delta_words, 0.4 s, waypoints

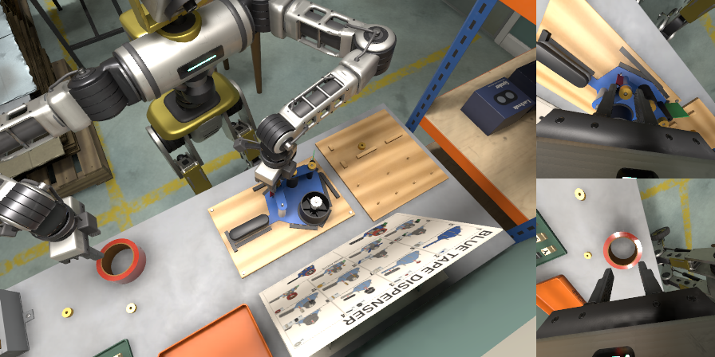R -393 654 187, 0 100 0, -36 0 93, 44. L -3 721 363, -1 100 0, 52 1 85, 32. Base. Camera 1659, -3 89 46, 100 3 0

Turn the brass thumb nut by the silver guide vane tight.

R right 0 L right 0 tipaway 1 ccw 52 B500500500
